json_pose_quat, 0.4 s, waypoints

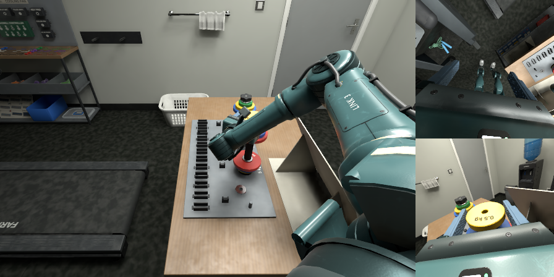R 483 -531 275, 31 -95 -5, -95 -31 0, 79. L 547 179 496, 0 0 -100, 0 -100 0, 110. Base. Head -36 39. Camera 99 -51 657, 63 -46 -63, -59 -81 0
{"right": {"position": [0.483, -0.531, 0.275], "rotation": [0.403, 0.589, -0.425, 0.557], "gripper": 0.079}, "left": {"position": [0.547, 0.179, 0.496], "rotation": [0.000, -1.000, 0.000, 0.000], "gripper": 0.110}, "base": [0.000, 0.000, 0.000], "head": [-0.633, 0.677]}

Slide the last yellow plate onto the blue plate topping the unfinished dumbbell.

{"right": {"position": [0.483, -0.530, 0.272], "rotation": [0.404, 0.588, -0.424, 0.558], "gripper": 0.070}, "left": {"position": [0.547, 0.180, 0.496]}, "head": [-0.639, 0.677]}
